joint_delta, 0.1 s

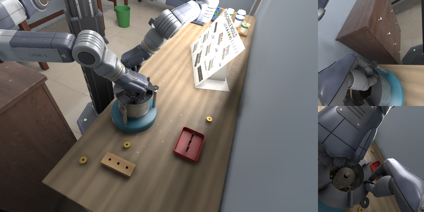R joints 36 86 -89 95 92 -55 -11, 484 -26 186, 2 0 -100, 38 93 0, 0, tips 15 39 124, 16 54 126, 6 45 63, -10 43 56, -22 41 51. L joints 36 83 -86 101 111 -70 -52, 370 21 185, 1 0 -100, 38 93 0, 0, tips 16 -40 125, 17 -55 125, 6 -45 62, -10 -43 56, -22 -42 51. Torso joints 585. Base. Camera 847 -221 649, -48 41 -77, 55 83 10

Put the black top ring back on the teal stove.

R500494495500494504499500t502522491i504478490m500500500r500500500l500500500 L501495495500494503498500t503478491i503521491m500500500r500500500l501501501 B500500500
